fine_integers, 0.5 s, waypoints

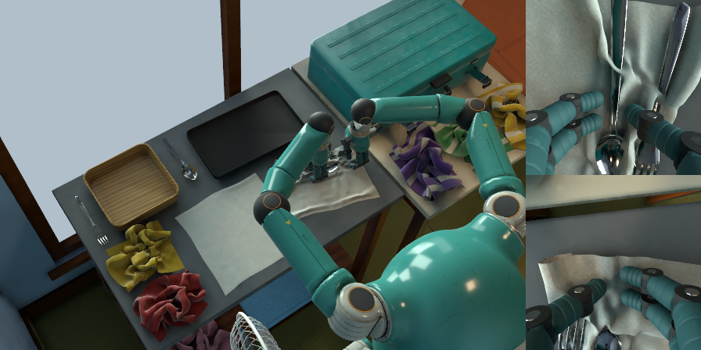R 544 -133 797, -2 1 -100, -100 1 2, 12, tips 0 -15 145, 12 14 146, -12 14 146. L 567 -5 801, -2 1 -100, 98 -19 -2, 18, tips 0 18 145, 12 -17 146, -12 -17 147. Base. Camera -211 707 2466, 43 -29 -85, -53 -85 2
54428,-13284,79687,22032,-22329,-360,1182,0,-1486,14520,1152,1405,14647,-1151,1408,14626,56729,-466,80120,-24127,-19877,104,1847,0,1834,14511,1151,-1701,14634,-1151,-1746,14654,0,0,0

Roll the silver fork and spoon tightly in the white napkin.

54372,-13374,79076,21977,-22278,-427,1605,0,-1952,14685,1151,1402,14705,-1152,1424,14635,56738,-14,81522,-24121,-19874,110,2219,0,2007,14541,1152,-1891,14664,-1151,-1938,14676,13,0,0
